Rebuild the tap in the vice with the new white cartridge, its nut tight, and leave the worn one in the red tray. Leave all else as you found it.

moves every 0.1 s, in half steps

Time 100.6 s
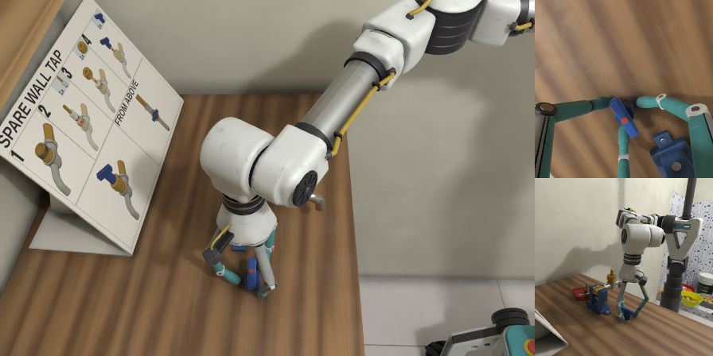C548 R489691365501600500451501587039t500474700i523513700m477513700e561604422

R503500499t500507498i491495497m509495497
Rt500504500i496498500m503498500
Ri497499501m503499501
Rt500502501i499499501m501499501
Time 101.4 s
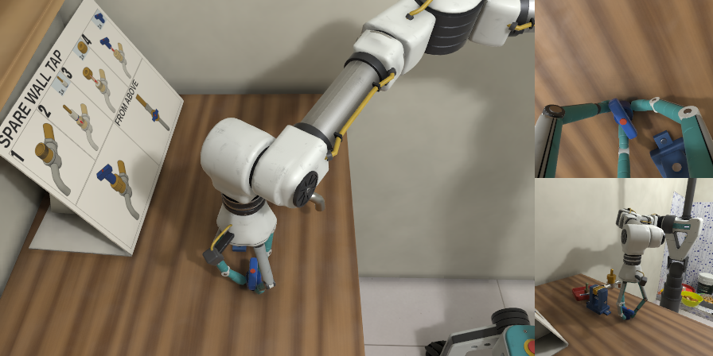C548 R489691365500600500451500587022t500482700i515509700m485509700e561604422

Rt500503499i495497498m504497498
Rt500508497i490494496m509494496
Rm507496497
Rt500506498i493496498m505497498
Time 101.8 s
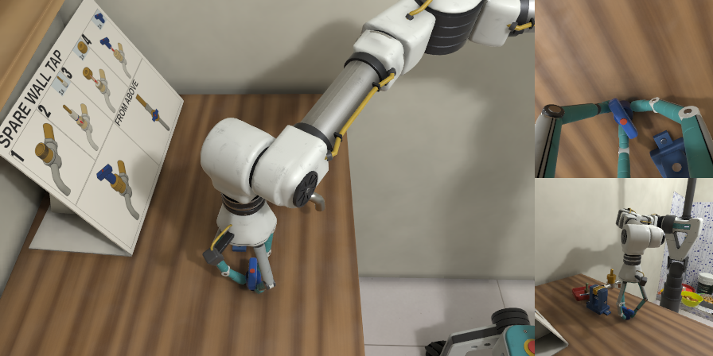C548 R489692365500600500451500587020t500483699i514509699m486508699e561604422

Ri493495498m506496498
hold
hold
R503482499t500507498i490493496m509494497
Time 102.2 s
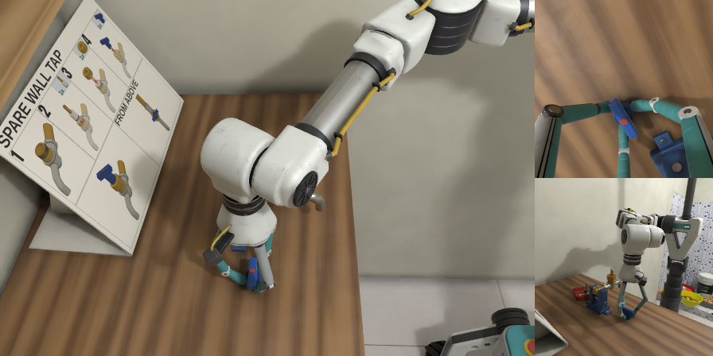C548 R489692365500600500451500587020t500483699i514509699m486508699e561604422

R503462499t500508498i489493496m510494497e500478494
R502430501
R506406502i489492496
R508388507t500509498m510493496
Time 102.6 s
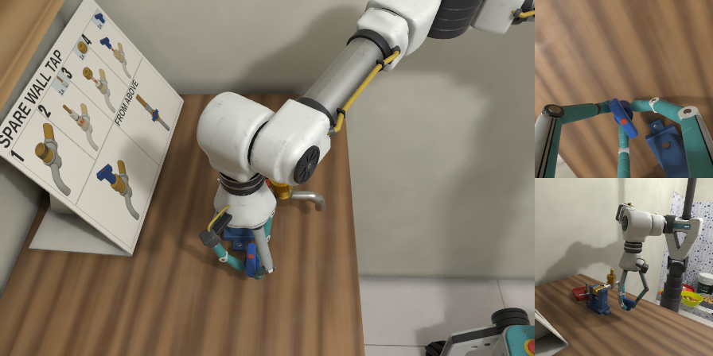C548 R489679366500600500451500587020t500483699i514508699m487508699e561598423

R509382514
R513382527t500509497i488492496e511440521
R518386537t500510497m511493496e514440531
R525396553e516444547
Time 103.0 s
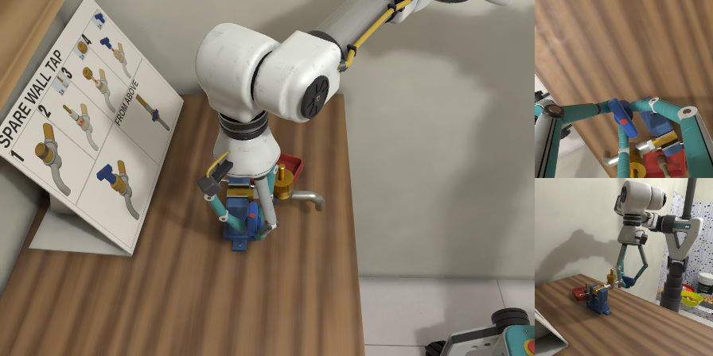C548 R491659371500600500451500587020t500483699i514508699m487508699e563587428

R531410568501502498500i488491495e521452566
R537434586
R542454596t500510497i487491495m512492496
R541480593
